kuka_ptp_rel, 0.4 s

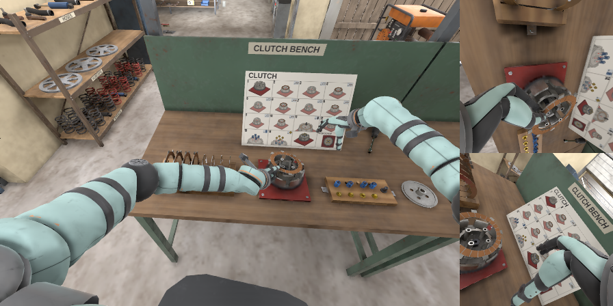R joints 61 40 -49 53 95 -62 -2, 643 -233 217, 0 0 -100, 83 56 0, 81, tips 13 -10 103, 18 89 104, 3 90 105. L joints 56 18 -80 74 26 -40 -109, 543 -73 127, 78 -62 -5, 4 -3 100, 0, tips 14 -34 104, 14 -45 105, 6 -38 52. Torso joints 422. Base. Head 11 47. Camera 75 14 704, 66 13 -74, 19 -98 0

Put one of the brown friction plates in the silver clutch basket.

L: PTP_REL {A1 -2.66, A2 -1.34, A3 -0.22, A4 -5.49, A5 -8.43, A6 10.31, A7 -2.27}
